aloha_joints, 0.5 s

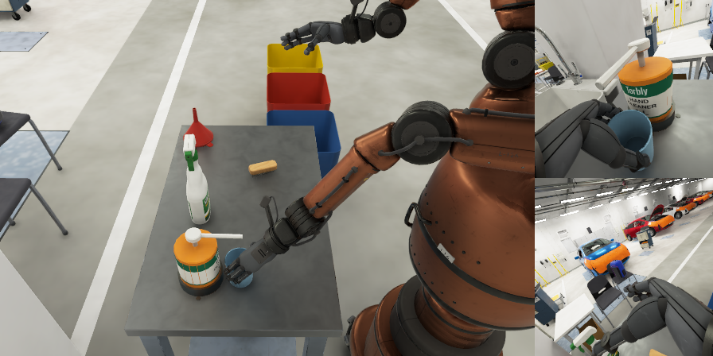R joints 37 6 -1 143 -22 -48 75, 432 -384 460, 88 35 -33, 34 -94 -10, 81, tips 13 -10 103, 18 89 104, 3 90 105, -11 90 102. L joints -36 103 -34 62 71 -16 19, 619 -73 66, 31 -39 -86, -77 -64 1, 63, tips 13 -1 104, 18 -77 105, 4 -77 106, -10 -72 102. Torso joints 369. Camera 648 472 854, -13 -72 -68, -99 17 0
[-0.624, 1.794, -0.597, 1.079, 1.242, -0.271, 0.323, 0.78, 0.013, -0.001, 0.104, 0.018, -0.077, 0.105, 0.004, -0.077, 0.106, -0.010, -0.072, 0.102, 0.653, 0.099, -0.025, 2.489, -0.379, -0.840, 1.307, 1.00, 0.013, -0.010, 0.103, 0.018, 0.089, 0.104, 0.003, 0.090, 0.105, -0.011, 0.090, 0.102, 0.369]

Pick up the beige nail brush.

[-0.622, 1.797, -0.596, 1.077, 1.243, -0.273, 0.322, 1.00, 0.013, 0.010, 0.103, 0.018, -0.089, 0.104, 0.003, -0.090, 0.106, -0.010, -0.089, 0.103, 0.653, 0.099, -0.025, 2.489, -0.378, -0.840, 1.307, 1.00, 0.013, -0.010, 0.103, 0.018, 0.089, 0.104, 0.003, 0.090, 0.105, -0.011, 0.090, 0.102, 0.369]
